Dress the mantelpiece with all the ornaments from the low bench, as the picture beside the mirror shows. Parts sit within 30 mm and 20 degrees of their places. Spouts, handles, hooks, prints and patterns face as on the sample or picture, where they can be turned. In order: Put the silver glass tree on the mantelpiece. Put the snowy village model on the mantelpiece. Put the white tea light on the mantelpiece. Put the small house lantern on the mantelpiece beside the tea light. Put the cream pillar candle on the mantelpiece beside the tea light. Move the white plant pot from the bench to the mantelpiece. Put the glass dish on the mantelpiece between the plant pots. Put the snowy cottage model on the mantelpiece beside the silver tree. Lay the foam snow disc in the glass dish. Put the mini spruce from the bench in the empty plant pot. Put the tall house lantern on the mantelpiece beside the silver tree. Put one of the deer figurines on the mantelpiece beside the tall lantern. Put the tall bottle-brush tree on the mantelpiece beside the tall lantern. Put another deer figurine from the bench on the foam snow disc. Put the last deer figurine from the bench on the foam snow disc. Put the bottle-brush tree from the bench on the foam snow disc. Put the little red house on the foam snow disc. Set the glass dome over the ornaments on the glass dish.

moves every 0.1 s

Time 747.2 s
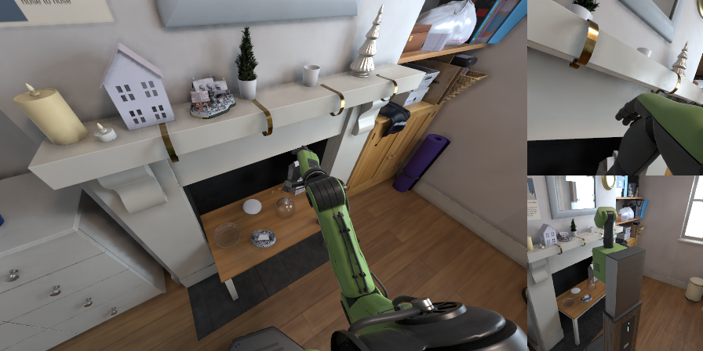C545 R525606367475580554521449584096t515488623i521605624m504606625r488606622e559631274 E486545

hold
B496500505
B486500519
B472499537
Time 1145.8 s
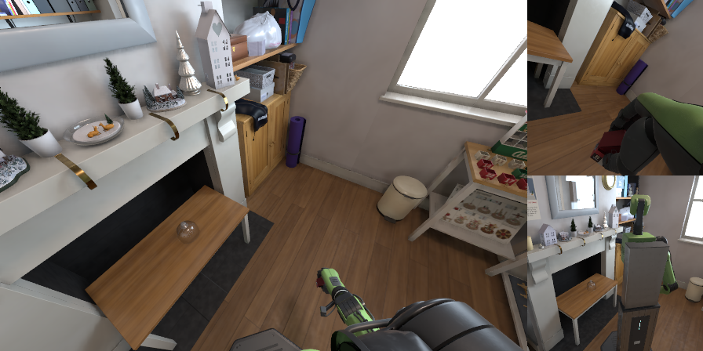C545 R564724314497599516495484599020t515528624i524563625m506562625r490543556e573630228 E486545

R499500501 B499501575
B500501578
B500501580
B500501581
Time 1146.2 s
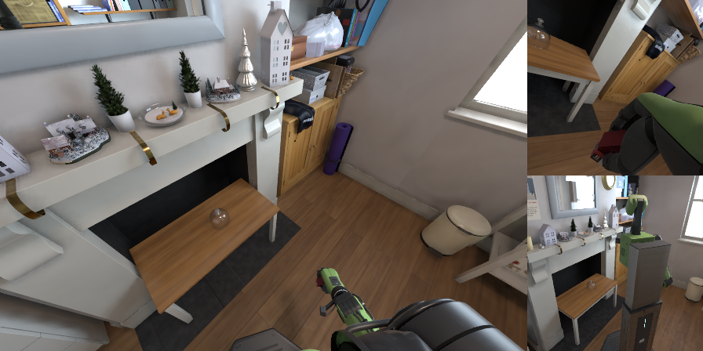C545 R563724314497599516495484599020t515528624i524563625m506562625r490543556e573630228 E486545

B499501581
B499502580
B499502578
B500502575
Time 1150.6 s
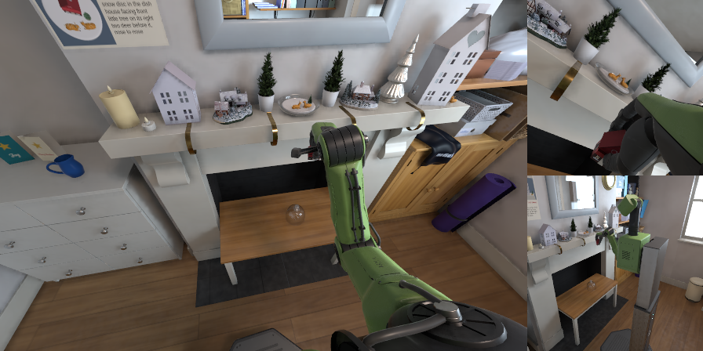C545 R539584368509592538509461592020t515528624i524563625m506562625r490543556e558615301 E486545

R495454524
R495455527500499501500
R495457531500498501500
R495461534499498502500
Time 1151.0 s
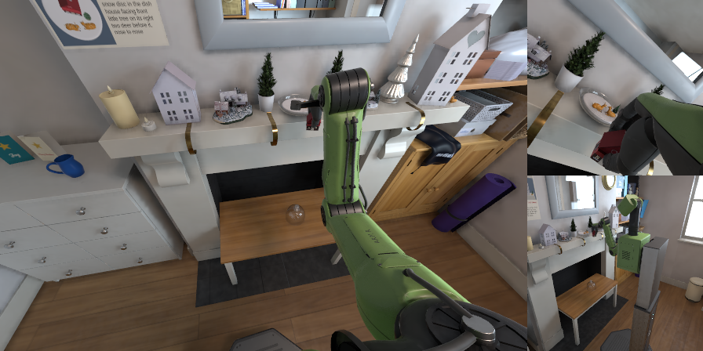C545 R537564380506593537508462592020t515528624i524563625m506562625r490543556e549599317 E486545

R494465538498498502500
R493469540497498502500
R493475540496498502500
R493481539496498502500
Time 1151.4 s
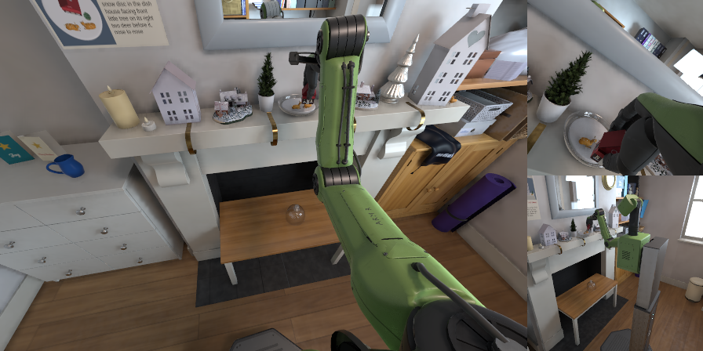C545 R534552397502595531506469595020t515528624i524563625m506562625r490543556e542580326 E486545

R495487537496498501500
R496493535496498501500t502513496m500494497
R497500533495499501500
R498506530495499501500
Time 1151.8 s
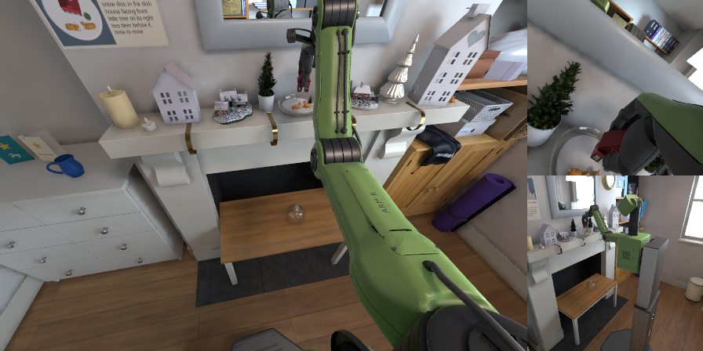C545 R532550412500597523503477597019t515528624i524563625m506562625r490543556e539565330 E486545

R499512526495499501500
R499517522495499501500
R499523515496500500500
R500525508498501500500
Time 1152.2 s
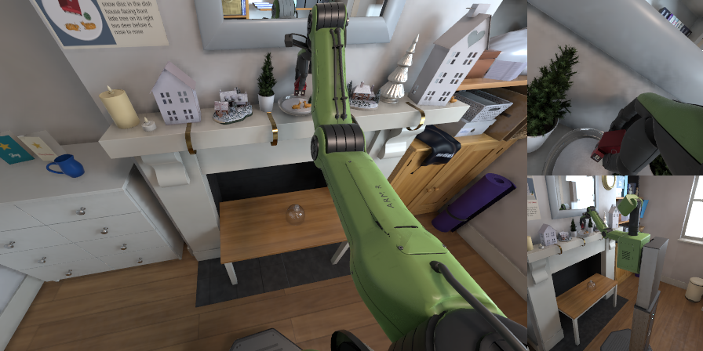C545 R532557420499599516502484599019t515528624i524563625m506562625r490543556e538557331 E486545

R500520503
R500514500
R500509499501501500500
R500507500
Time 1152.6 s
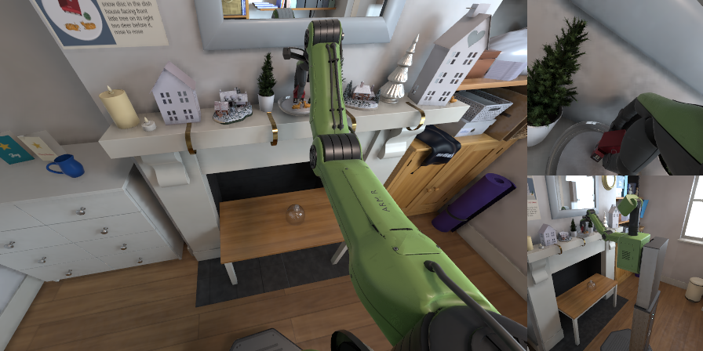C545 R532563420499599517504483599019t515528624i524563625m506562625r490543556e538563330 E486545

R500504500
hold
R500500500499500500500
hold
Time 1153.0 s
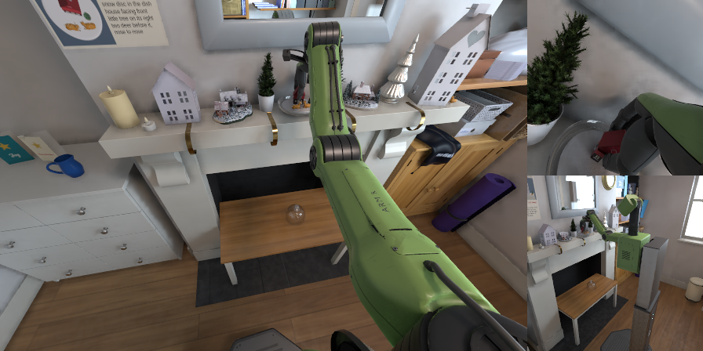C545 R532564420499599516504484599019t515528624i524563625m506562625r490543556e538564330 E486545

hold
Rt500510498i500496499m500496499
Rt500503500i500499500m500498500
Rt500499500i500501500m500501500
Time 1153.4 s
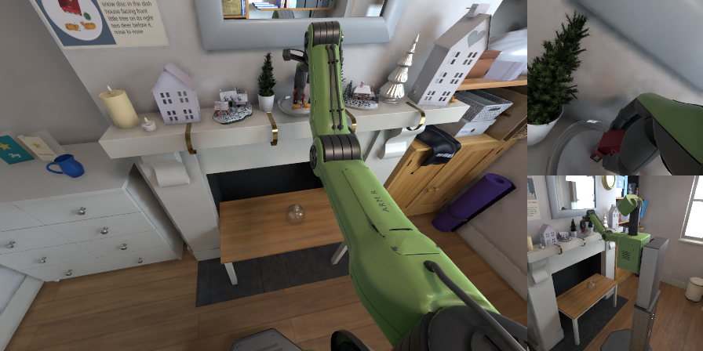C545 R532564420499599516504484599021t515527624i524563625m506562625r490543556e538563330 E486545

Rt500498500i500502500m500502500
Rt500497500i500503500m500503500
Rt500496500i500504500m500504500
Rt500494500i500509500m500510500r500498504
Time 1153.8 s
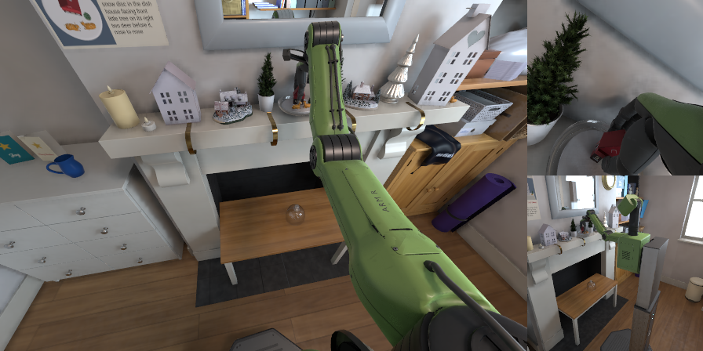C545 R532564420499599516504484599029t515523624i524567625m506566625r490543556e538563330 E486545

Rr500497506
Rr500498507
Rt500499500r500500506
R500499499i500501500
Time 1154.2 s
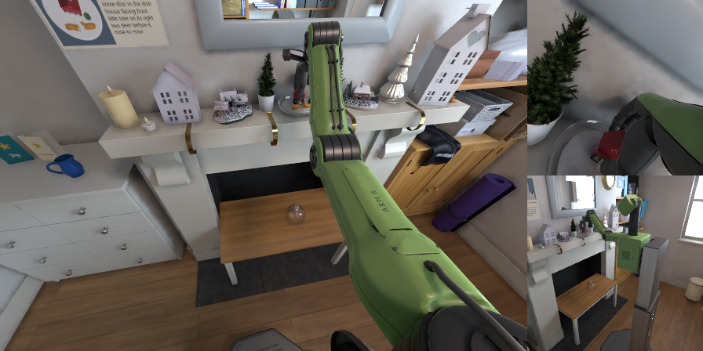C545 R532564420499599516504484599040t515519624i524574625m506574625r490540564e538563330 E486545

R500494498
R500487497r500500501
R500478496
R501473494501500501500
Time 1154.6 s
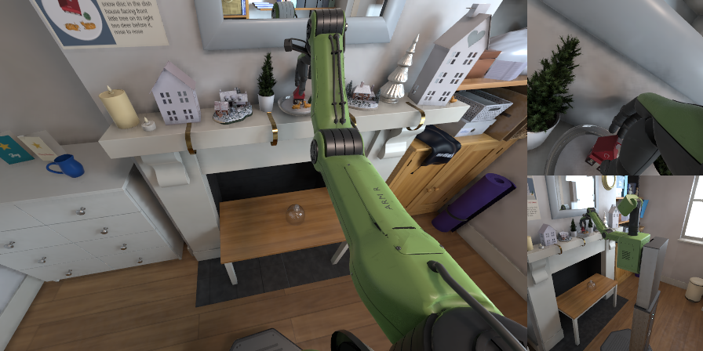C545 R532557419498599516504484599040t515519624i524574625m506574625r490540566e538560330 E486545

R503471490
R505473485502501501500
R507484480504503501500
R509498477506505500500t500497500i500503500m500503500
